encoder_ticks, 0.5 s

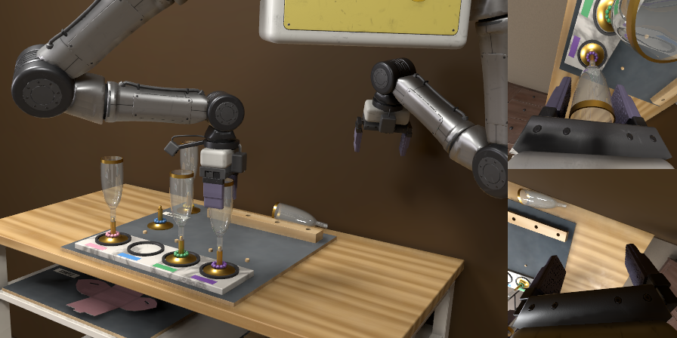R joints -3 15 -23 129 5 -105 37, 359 -166 1115, 29 0 -96, -14 -99 -5, 94. L joints 12 54 -75 135 24 -85 145, 176 206 1041, 0 0 -100, 92 -39 0, 62. Torso joints 731. Base. Camera -977 247 1379, 97 -9 -23, -8 -100 3
2019,2214,1781,3519,2107,850,2469,94,2183,2661,1196,3589,2322,1081,3702,62,731,0,0,2048

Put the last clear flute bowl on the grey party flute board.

2019,2215,1782,3519,2107,850,2469,94,2178,2545,1159,3613,2273,958,3758,62,731,0,0,2048
